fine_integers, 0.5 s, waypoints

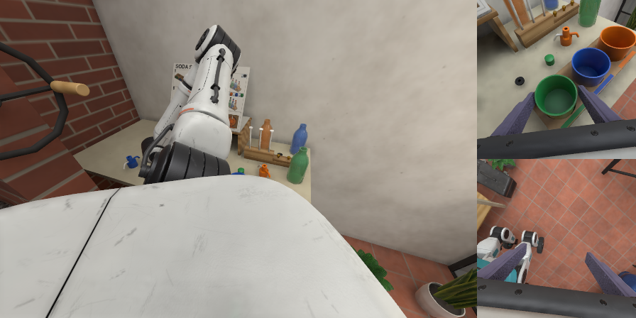R 264 -352 298, 0 0 -100, 0 -100 0, 128. L 76 564 72, 60 26 -76, 40 -92 0, 93. Base. Head 79 38. Camera 86 84 532, 15 77 -62, 98 -19 0
26416,-35202,29787,-31409,-14,-4,12800,7581,56445,7243,-27611,-5756,-10209,9285,0,0,0,13801,6690

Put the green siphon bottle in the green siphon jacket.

26414,-35190,29807,-31412,-13,-4,12800,7629,56441,9409,-27632,-5682,-10179,9441,26,1,-1,13798,6691
